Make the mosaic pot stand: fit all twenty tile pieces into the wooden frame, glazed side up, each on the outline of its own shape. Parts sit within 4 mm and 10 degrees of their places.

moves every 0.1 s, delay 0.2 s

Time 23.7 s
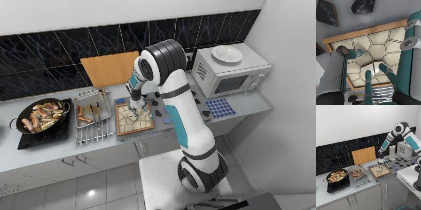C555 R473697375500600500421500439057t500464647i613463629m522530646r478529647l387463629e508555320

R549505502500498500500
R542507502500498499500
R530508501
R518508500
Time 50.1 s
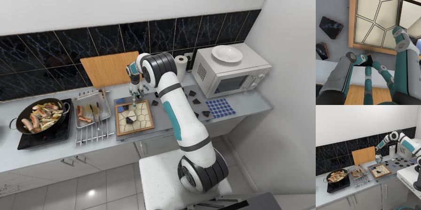C555 R460697405500600500407500537022t500483646i589471645m512514647r488516647l408470644e501574333

R476498462499463500500
R476498461500463501500
R476498461500463501500
R476500462500463500500
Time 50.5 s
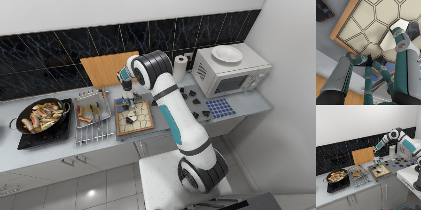C555 R449696389500600500402500482022t500483646i589471645m512514647r488516647l410471645e496568325

R476503463500463500500
R478505466499466500500
R482505470499471500500
R488506479500480501500
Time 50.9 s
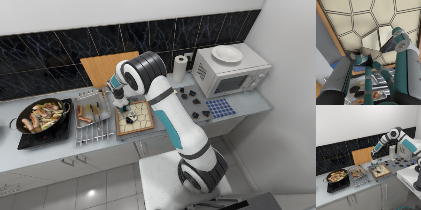C555 R439698374500600500425500434022t500483646i589471645m512514647r488516647l410471645e491566319

R493506487500488501500
R498503494500494500500
R500500497
hold
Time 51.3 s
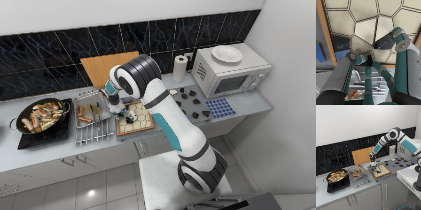C555 R434700368500600500441500419022t500483646i589471645m512514647r488516647l410471645e488567317

hold
hold
R501500499500502501500
R501502498500504501500
R501503498
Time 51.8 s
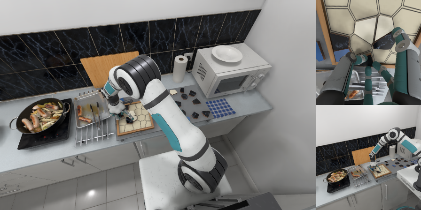C555 R434700368500600500441500419022t500483646i589471645m512514647r488516647l410471645e488567317

R501503498
R501503499
R501503499
R501503499
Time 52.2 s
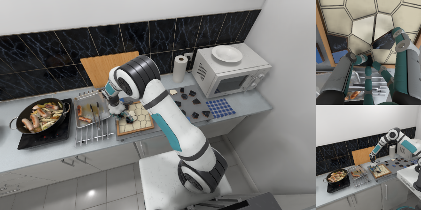C555 R434702367499600500438499421022t500483646i589471645m512514647r488516647l410471645e487568317

R501503499
hold
hold
hold
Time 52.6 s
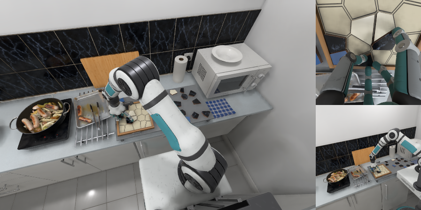C555 R434704367499600500438500421022t500483646i589471645m512514647r488516647l410471645e487569317

Rt500504497i503499499m496497497r503496497l499500499
R502498500t500490500i511497494m504508500r495507500l489497494
R502497500t500480500i519494488m512519500r487518500l484495490
R501495499t500472501m516523501r485522501l481494486
R501492499i512496491l486495489
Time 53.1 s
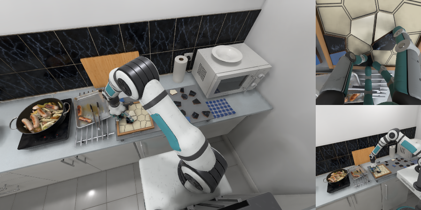C555 R434704367499600500438500421029t500478646i595469642m513517646r486519646l404469642e487568317

R503490499t500489500i508497494
R510488500
R520488501t500499500
R537491504
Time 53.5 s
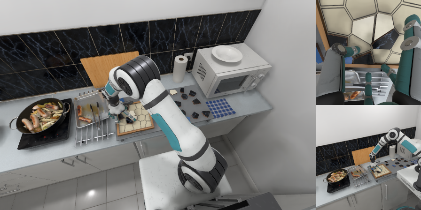C555 R434701367499600500438500421076t500454647i611464631m527537647r473537647l388464630e488567317

R552494505i502500498
R561496506500501500500
R563496507
R564497507500501499500i503499497
